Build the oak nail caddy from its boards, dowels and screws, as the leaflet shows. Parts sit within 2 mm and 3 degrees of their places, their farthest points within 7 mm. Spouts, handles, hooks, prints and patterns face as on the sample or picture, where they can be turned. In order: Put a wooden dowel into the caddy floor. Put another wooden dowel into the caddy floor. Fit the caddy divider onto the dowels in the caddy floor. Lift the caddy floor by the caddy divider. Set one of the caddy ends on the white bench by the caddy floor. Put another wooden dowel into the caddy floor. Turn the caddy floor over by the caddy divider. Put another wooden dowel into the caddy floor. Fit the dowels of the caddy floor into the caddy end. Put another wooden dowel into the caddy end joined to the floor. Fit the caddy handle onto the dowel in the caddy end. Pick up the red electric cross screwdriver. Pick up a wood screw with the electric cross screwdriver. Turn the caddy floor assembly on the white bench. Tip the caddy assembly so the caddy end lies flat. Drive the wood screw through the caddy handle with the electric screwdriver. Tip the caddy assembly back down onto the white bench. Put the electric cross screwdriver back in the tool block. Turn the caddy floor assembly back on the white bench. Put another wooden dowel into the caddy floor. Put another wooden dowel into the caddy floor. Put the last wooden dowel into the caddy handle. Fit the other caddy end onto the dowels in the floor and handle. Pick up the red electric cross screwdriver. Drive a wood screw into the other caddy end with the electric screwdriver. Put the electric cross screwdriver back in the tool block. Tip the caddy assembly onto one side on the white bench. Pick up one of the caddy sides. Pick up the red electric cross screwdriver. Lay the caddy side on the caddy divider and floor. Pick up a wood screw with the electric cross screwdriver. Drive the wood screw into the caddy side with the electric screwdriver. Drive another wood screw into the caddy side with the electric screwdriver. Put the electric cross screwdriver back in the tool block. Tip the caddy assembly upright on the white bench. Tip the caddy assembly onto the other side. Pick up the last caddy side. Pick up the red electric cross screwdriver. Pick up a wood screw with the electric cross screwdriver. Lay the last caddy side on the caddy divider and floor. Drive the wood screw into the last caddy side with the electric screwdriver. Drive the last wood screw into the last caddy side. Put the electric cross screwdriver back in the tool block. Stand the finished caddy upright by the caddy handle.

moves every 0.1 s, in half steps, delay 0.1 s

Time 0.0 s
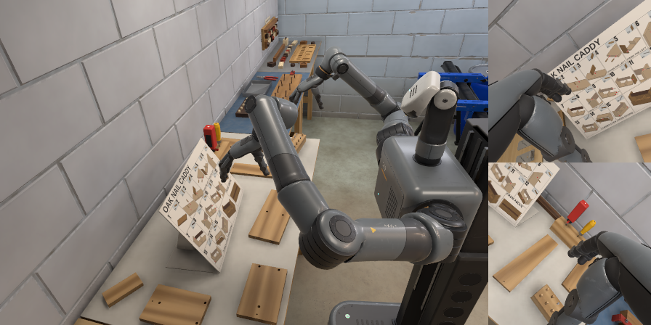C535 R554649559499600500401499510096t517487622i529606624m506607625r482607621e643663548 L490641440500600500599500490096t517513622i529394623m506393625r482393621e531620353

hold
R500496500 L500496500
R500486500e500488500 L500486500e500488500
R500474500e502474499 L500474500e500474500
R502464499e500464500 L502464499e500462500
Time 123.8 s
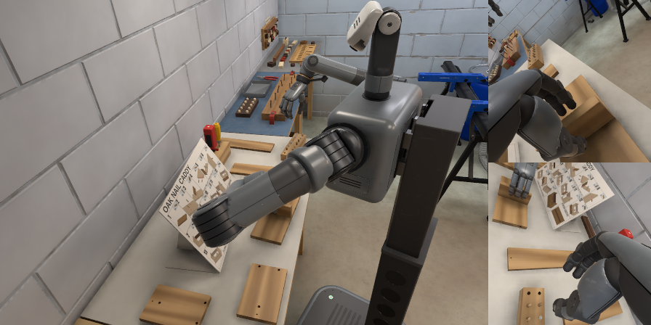C535 R543665577499600500417499444042t517518623i526576624m506576625r485576621e639636555 L515709476503600507456508410042t517483624i526424625m506424625r485423621e476628376

L500508500
L500504500
hold
hold
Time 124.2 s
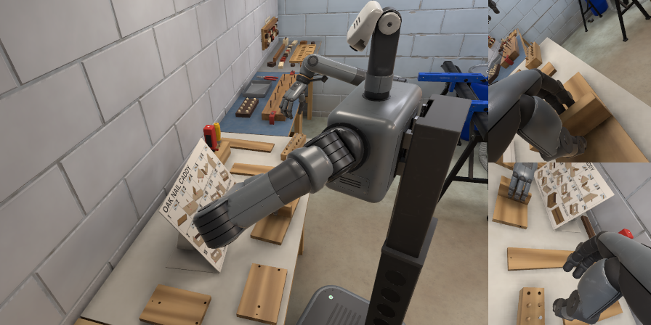C535 R543665577499600500417499444042t517518623i526576624m506576625r485576621e639636555 L515711476503600507456508410042t517483624i526424625m506424625r485423621e476629377

Lt500497500i500503500m500503500r500503500
Lt500495500i500505500m500505500r500505500
Lm500505500r500505500
Lt500496500i500505500m500505500r500506500
Lt500496500i500505500m500505500r501506500
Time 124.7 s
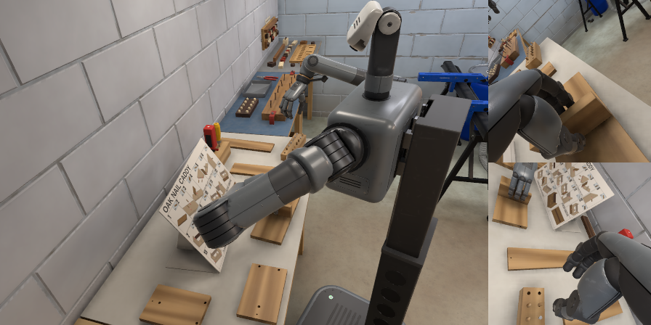C535 R543665577499600500417499444042t517518623i526576624m506576625r485576621e639636555 L515711476503600507456508410032t517478624i526429625m506429625r485429621e476629377

Lt500496500i500505500m500505500r501506500
Lt500496500i500505500m500505500r501506500
Lt500496500i500505500m500505500r501506500
Lt500496500i500505500m500505500r501506500
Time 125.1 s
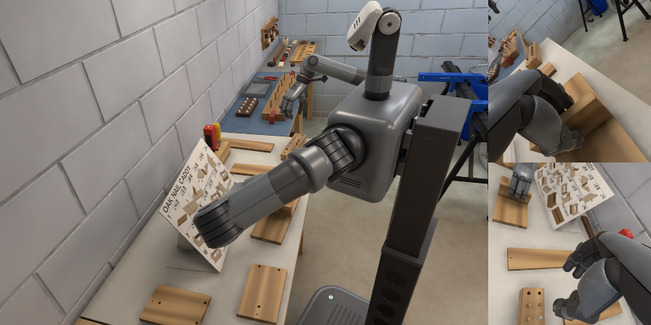C535 R543665577499600500417499444042t517518623i526576624m506576625r485576621e639636555 L515711476503600507456508410022t517473624i525436625m506435625r486437621e476629377

Lt500496500i499505500m500505500r501506500
Lt500495500i499505500m500505500r501506500
Lt500495500i499506500m500505500r501506499
Lt499500500i500500499m500505500r500501499
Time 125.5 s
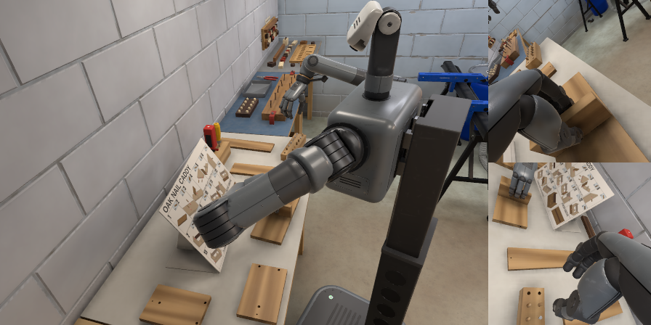C535 R543665578499600500417499444042t517518623i526576624m506576625r485576621e639636555 L515711477503600508456508410014t517470624i525440625m506440625r486442622e476629377

L500502498t501489497i499507498m500503499r500503499
Lt504469487i499517493m500507496r500505498
Lt507453474i498527487m500512493r501507497
Lt508451469i498529484m500514491r501508497
Lt508451470i497530484m500516492
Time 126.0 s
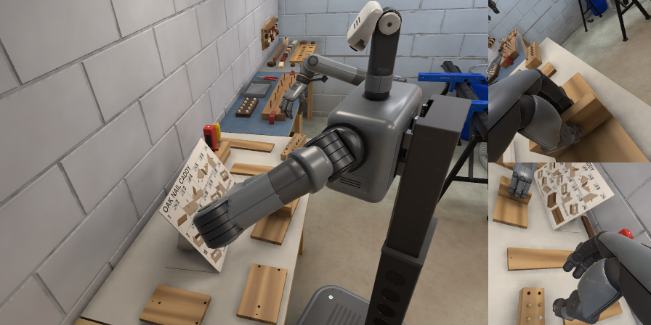C535 R543665577499600500417499444042t517518623i526576624m506576625r485576621e639636555 L515711476503600507456508411009t517467623i525441625m506442624r487443621e476629377

hold
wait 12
L500496500
L500492500
R500500500 L500484500
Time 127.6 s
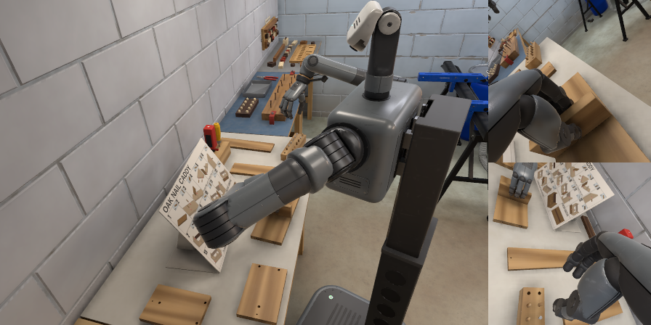C535 R543665578499600500417499444042t517518623i526576624m506576625r485576621e639637555 L515711476503600507456508410009t517467623i525441625m506442625r487443621e476629377

L500476500
L500464500
L500452500
L502448500
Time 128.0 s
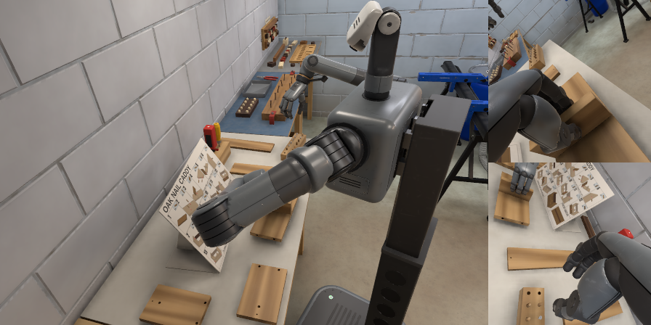C535 R543665578499600500417499444042t517518623i526576624m506576625r485576621e639636555 L515704476503600508456508410009t517467623i525441625m506442625r487443621e476625375

L502454500
L500466500
L500478500
L500488500
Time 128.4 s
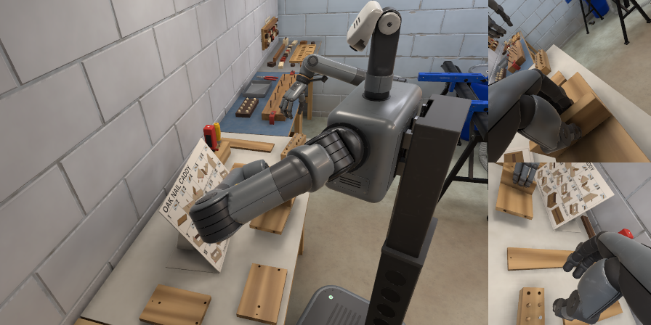C535 R543665578499600500417499444042t517518623i526576624m506576625r485576621e639636555 L515697476503600507456508410009t517467623i525441625m506442625r487443621e476622374

Le499494502
hold
hold
hold
B498500505
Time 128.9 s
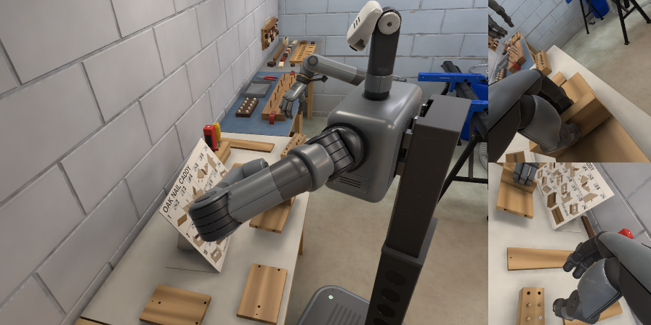C535 R543665578499600500417499444042t517518623i526576624m506576625r485576621e639636555 L515696476503600507456508410009t517467623i525441625m506442625r487443621e475621374

B496500513
B492500523
R499498496 B489500532
B486499541
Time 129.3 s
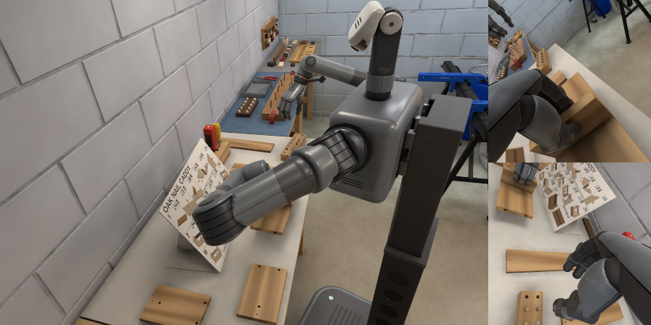C535 R540665575499600500419499441042t517518623i526576624m506576625r485576621e637636555 L515696473503600507459508409009t517467623i525441625m506442625r487443621e479621369

L501498496 B484499549
B481499555
B478499560
R502498498 B476499566
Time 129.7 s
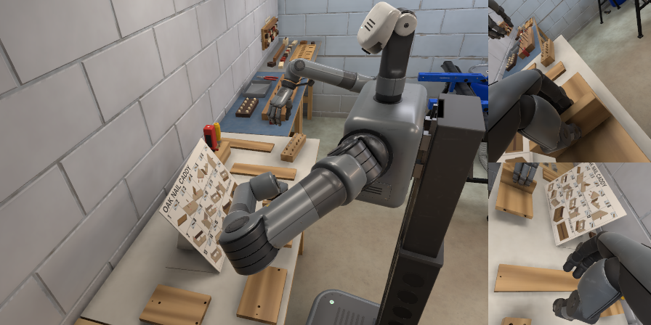C535 R525665561499600500430499429042t517518623i526576624m506576625r485576621e622636557 L517696456501600508475508404009t517467623i525441625m506442625r487443621e502621345

R502498498 Lt509452470m500516491r501508496 B475498572
L502496498 B474498576
B473498579
B472498579
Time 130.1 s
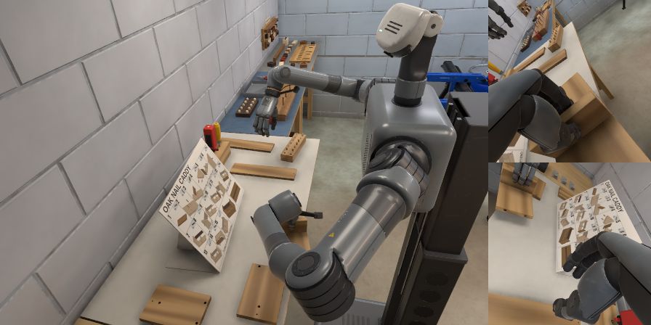C535 R511665541499600500445499416042t517518623i526576624m506576625r485576621e608636556 L524696436500600508494508401009t517467623i525441625m506442624r487444621e527621327

B472498581
B472498580
L502496501 B472498579
B473498577
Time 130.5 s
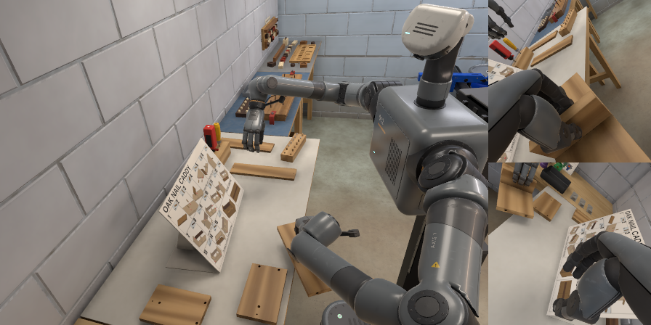C535 R499665512499600500467499406042t517518623i526576624m506576625r485576621e590636551 L537696414498600508518508402009t517467623i525441625m506442624r487444621e567621309

B474498574
B476498568
Lr500506497 B478498562
B480498556
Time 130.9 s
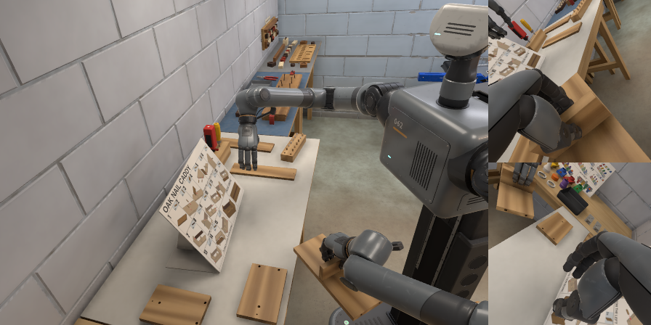C535 R495665481499600499492499400042t517518623i526576624m506576625r485576621e571636541 L556696396496600507542508410009t517467623i525441625m506442624r487444621e615621301

B482498550
B485499542
R500500503 L499498501 B487499534
B490499526
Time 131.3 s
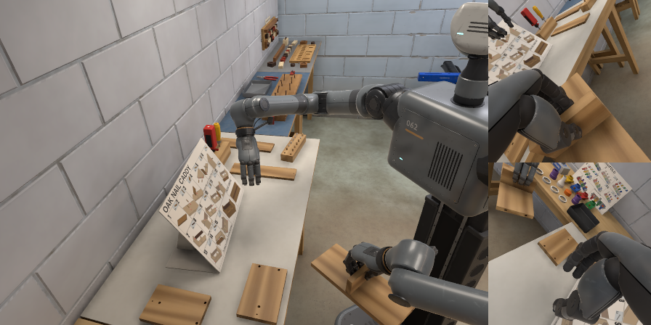C535 R496665463499600499506499400042t517518623i526576624m506576625r485576621e563636534 L569696388495600506555508417009t517467623i525441625m506442624r487444621e639621302

B494499519
L499496501 B497499510
R499502501
L499498501
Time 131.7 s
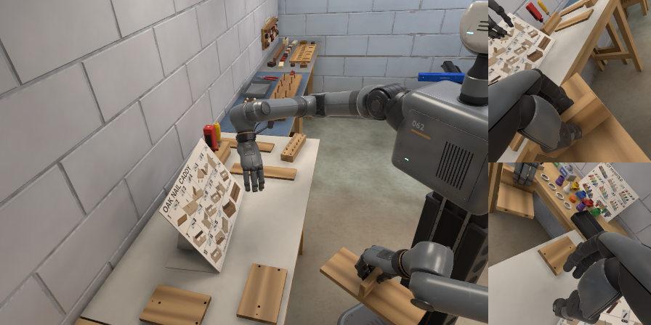C535 R497665458499600499511499401042t517518623i526576624m506576625r485576621e562636532 L573696386495600506559508420009t517467623i525441625m506442624r487444621e645621303

hold
R501498501
hold
hold
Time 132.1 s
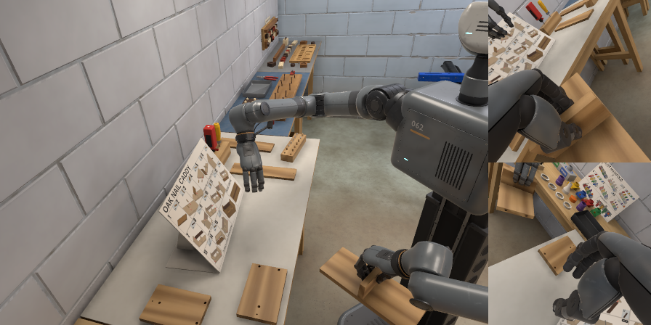C535 R497665458499600499511499401042t517518623i526576624m506576625r485576621e562636532 L573696386495600506559508419009t517467623i525441625m506442624r487444621e645621303

R500500500
hold
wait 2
Rt500497501i500504500m500501500
Rt499484501i502520498m500511499r500505500
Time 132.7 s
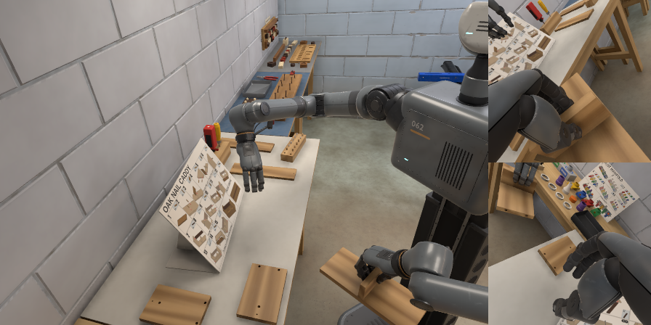C535 R497665458499600499511499401042t517518623i526576624m506576625r485576621e562636532 L573696386495600506559508420009t517467623i525441625m506442624r487444621e645621303

Rt500466497i504538492m500529496r498521499 Lt509452470i497531483r500505498
Rt500456488i505546484m500545488r497535494
Rt501461483m500542485r496543486
Ri502519488r497532487
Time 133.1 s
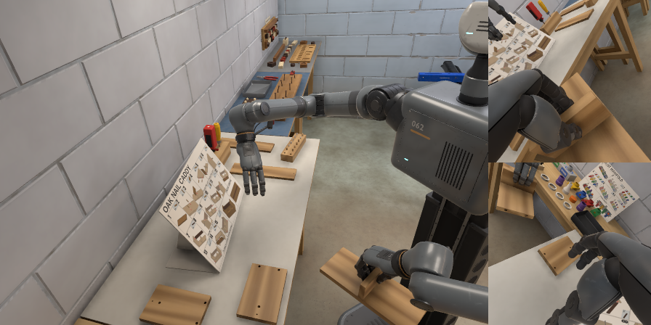C535 R497665458499600499511499401096t516480619i530618614m506612619r482603618e562636532 L573696386495600506559508420009t517467623i525441625m506442624r487443621e645621303

Rm500512492
Rr499509494
Rm500502498
hold
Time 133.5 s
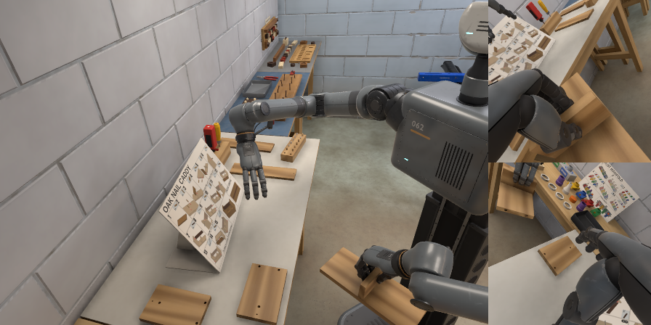C535 R497665458499600499511499401096t517468612i532630606m506630608r480628607e562636532 L573696386495600506559508420009t517467623i525441625m506442624r487443621e645621303

Ri500499501m500500501r500499501
R501502499500502500500t500507506i499495505m500495505r501495504
R502504493500506500500
R502508485500514500500i499495505m500494505r501495504
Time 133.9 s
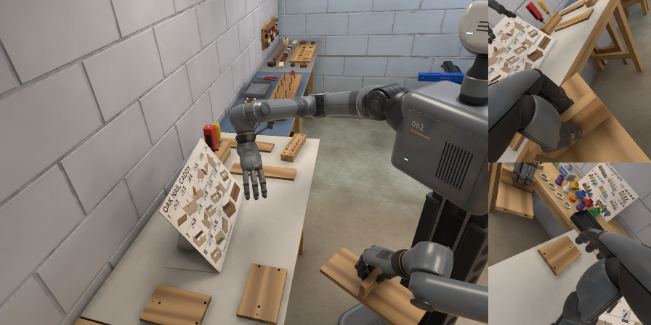C535 R497665457499600499510499400096t517468611i532627609m506629610r480627607e562637532 L573696386495600506559508420009t517467623i525441625m506442624r487443621e645621303

R500514476499522501500i500497503m500497502r501495504
R501520467499528501500t499507504i500496502m500497501
R502524463500532500500t499500500i500497502m500497502r500499501
R502524460499536501500t500505502i500495503m500497501r500500501
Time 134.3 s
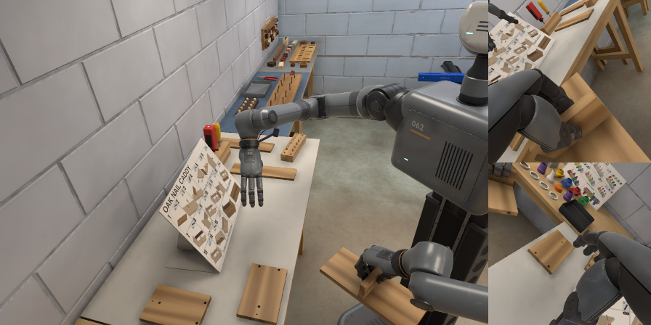C535 R497670450499600499489499401096t516474616i531622613m506623614r480622611e563639532 L573696386495600506559508420009t517467623i525441625m506442624r487443621e645621303

R503524458499536501500t500511505i500492504m500496502
R503524458499536501500t500498499i500500501m500500501
R502524460499536501500i500503498m500501500
R502524460497536500500
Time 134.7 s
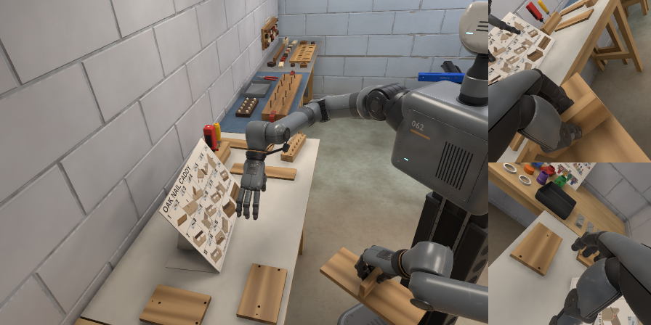C535 R497675441499600498462498408096t516475616i531620615m506622615r480622612e564642531 L573696386495600506559508420009t517467623i525441625m506442624r487443621e645621303

R503524458499536501500i500501499
R503524458499536501500
R502524460499536501500
R502524460499536501500
